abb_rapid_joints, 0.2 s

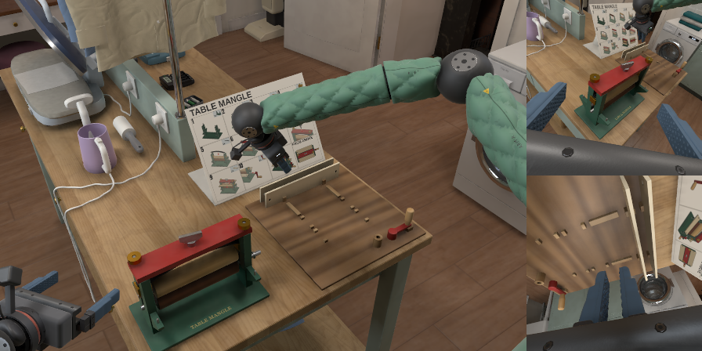R joints 112 20 -122 80 -80 96 -29, 889 -153 178, -6 -49 -87, 99 -15 2, 14. L joints -45 83 62 119 -47 49 -40, 630 470 365, 53 -76 -37, -82 -58 0, 110. Torso joints 686. Base. Camera 1 536 1032, 64 -45 -62, -58 -81 -1
T_ROB_R: MoveAbsJ [111.9,20.3,-122.1,80.4,-80.3,96.1,-29.2], vmax, fine, tool0;
T_ROB_R: g_MoveTo 14.4;
T_ROB_L: MoveAbsJ [-45.3,82.8,62.4,119.3,-47.4,49.2,-40.5], vmax, fine, tool0;
T_ROB_L: g_MoveTo 110.0;
Set_torso [686.4];
Set_base [0.0,0.0,0.0];

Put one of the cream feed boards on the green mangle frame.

T_ROB_R: MoveAbsJ [111.7,21.4,-125.4,79.2,-84.2,95.9,-34.9], vmax, fine, tool0;
T_ROB_L: MoveAbsJ [-45.2,82.8,62.4,119.3,-47.4,49.2,-40.5], vmax, fine, tool0;
